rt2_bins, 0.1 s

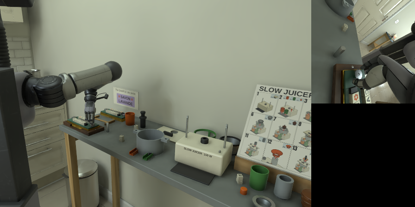R 386 -218 893, 0 0 -100, -100 -7 0, 20, tips 13 17 105, 13 62 106, 5 36 62, -8 34 55. Base. Camera -739 -522 1331, 96 -3 -28, -3 -100 2

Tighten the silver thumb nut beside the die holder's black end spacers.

0 128 128 128 129 126 129 190 128 128 128 128 128 128 128 128 128 128 128 128 128 128 128
